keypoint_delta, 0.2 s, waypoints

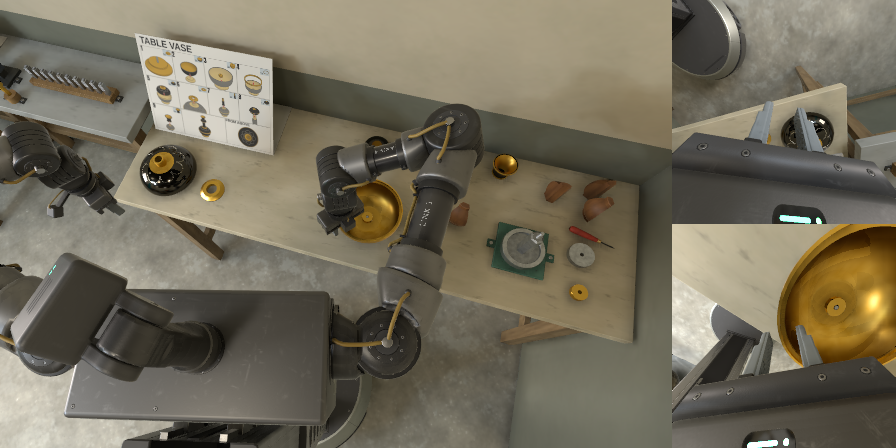R -33 994 369, 0 100 -1, 83 0 55, 34. L -623 917 409, 0 100 0, -69 0 72, 31. Base. Camera 1098, -5 93 35, 100 5 0

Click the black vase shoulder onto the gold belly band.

R501491500501500499501500499 L502504513477500526524500475 B500500500
